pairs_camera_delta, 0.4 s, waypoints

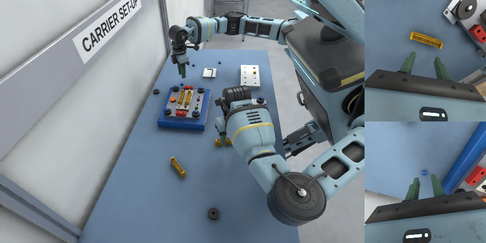R -1 -252 1086, 9 70 71, 39 63 -67, 30. L 181 73 769, 9 70 71, 97 -23 11, 48. Base. Camera 670, -9 -70 -71

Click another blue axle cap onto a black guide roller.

R: position x=-4 y=+13 z=+17 grip=+10 | L: position x=-51 y=+104 z=-93 rotation rx=+0.1 ry=+0.1 rz=+0.0 | base forward=+0 left=+0 turn_left=+0.0
